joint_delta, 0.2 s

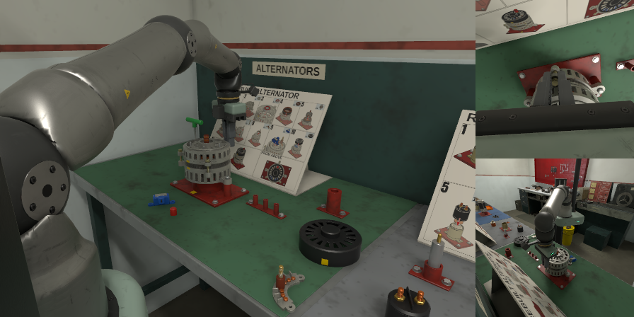R joints 31 68 -4 36 4 76 38, 654 -386 127, 0 0 -100, -95 -31 0, 9. Torso joints 546. Base. Camera -272 -118 404, 90 -29 -32, -31 -95 -1

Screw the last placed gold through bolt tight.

R490494466515532494708503 B500500500
